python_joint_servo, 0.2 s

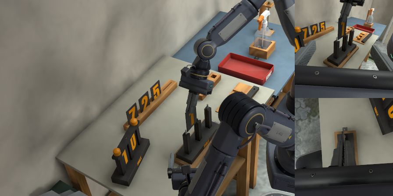R joints -33 35 2 96 6 36 132, 446 117 232, 13 51 -85, 97 -25 0, 2. L joints 33 31 -27 99 56 106 28, 373 334 240, 29 -95 -12, -96 -29 0, 110. Torso joints 577. Base. Camera 56 1143 1259, 36 -67 -65, -92 -37 -13
right.servo_j([-0.576, 0.619, 0.028, 1.684, 0.111, 0.622, 2.312])
right.gripper.move(0.002)
left.servo_j([0.568, 0.533, -0.478, 1.730, 0.976, 1.857, 0.492])
left.gripper.move(0.110)
torso.move(0.577)
base.move(0.000, 0.000, 0.000)

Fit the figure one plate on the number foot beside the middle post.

right.servo_j([-0.572, 0.623, 0.029, 1.683, 0.112, 0.619, 2.308])
right.gripper.move(0.000)
